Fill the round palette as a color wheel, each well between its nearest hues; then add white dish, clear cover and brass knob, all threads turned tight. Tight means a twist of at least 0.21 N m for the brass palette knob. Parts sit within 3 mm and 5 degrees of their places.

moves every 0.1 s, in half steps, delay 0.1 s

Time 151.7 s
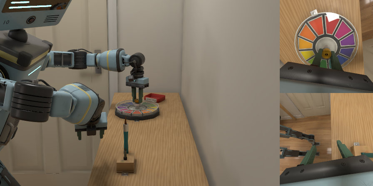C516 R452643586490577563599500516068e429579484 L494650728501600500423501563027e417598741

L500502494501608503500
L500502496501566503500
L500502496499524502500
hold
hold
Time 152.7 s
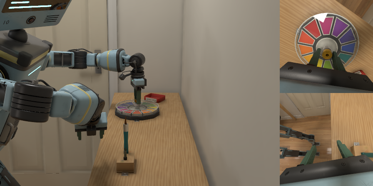C516 R452643586490577563599500516068e429579484 L494650728501600500475500597038e418597740

L500500500500452500500
L500500500500410500500
L500500500500392500500
L500500500500388500500e500498500
L500500500500386500500
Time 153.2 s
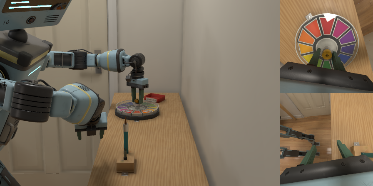C516 R452643586490577563599500516068e429579484 L494650728500600500420500560038e418598740

L499500502500388500500
L500500500500388500500
L500500500500386500500
L500500500501388498500
L500500500501388498500
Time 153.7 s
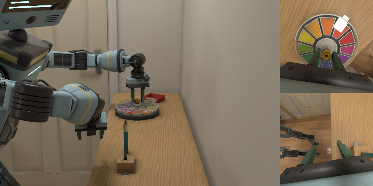C516 R452643586490577563599500516068e429579484 L494650728500600500409500458038e418599740

L500500500500388500500
L500500500500386500500
L500500500501388498500
L500500500501388498500e497498501
L500500500500388500500
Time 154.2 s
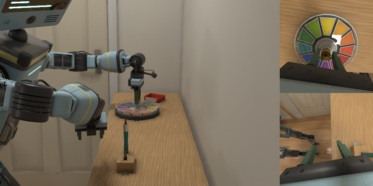C516 R452643586490577563599500516068e429579484 L494650728500600500493500400038e418600740

L500500500498388499500
L498502499500388500500
L500500500500386500500
L500500500500386500500
L500500500501388498500
